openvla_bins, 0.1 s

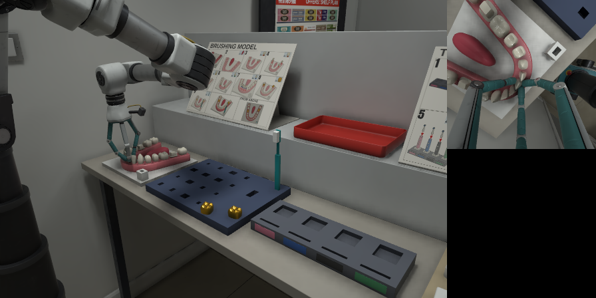R -337 34 1154, 7 91 40, -57 37 -73, 10, tips 0 -19 200, 7 3 197, -6 3 197. Base. Camera 466, -3 -93 -36

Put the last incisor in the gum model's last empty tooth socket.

128 128 128 128 128 128 20 128 126 128 128 128 128 128 128 128 128 128 128
